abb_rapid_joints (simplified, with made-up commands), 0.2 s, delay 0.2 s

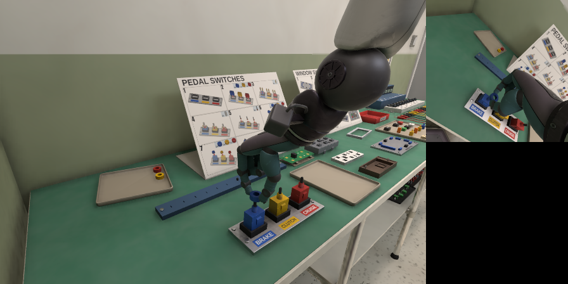R joints 48 36 18 136 -4 -26 -16, 390 -149 95, 0 0 -100, 96 -28 0, 9, tips 15 29 124, 16 62 126, 6 45 63, -10 43 56, -22 42 51. Torso joints 765. Base. Camera 265 191 330, 50 -78 -36, -84 -54 0
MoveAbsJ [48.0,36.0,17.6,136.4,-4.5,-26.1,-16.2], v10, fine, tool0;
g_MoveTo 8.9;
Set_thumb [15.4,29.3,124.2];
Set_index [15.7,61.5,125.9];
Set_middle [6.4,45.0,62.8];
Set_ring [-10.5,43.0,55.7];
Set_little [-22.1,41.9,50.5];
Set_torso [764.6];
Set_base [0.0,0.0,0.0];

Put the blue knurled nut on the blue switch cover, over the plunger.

MoveAbsJ [48.3,37.9,17.6,136.1,-5.2,-27.6,-16.2], v40, fine, tool0;
g_MoveTo 0.0;
Set_thumb [16.6,41.1,121.2];
Set_index [17.3,49.9,122.5];
Set_middle [6.4,45.1,63.0];
Set_ring [-10.2,42.4,55.8];
Set_little [-21.6,41.8,50.4];
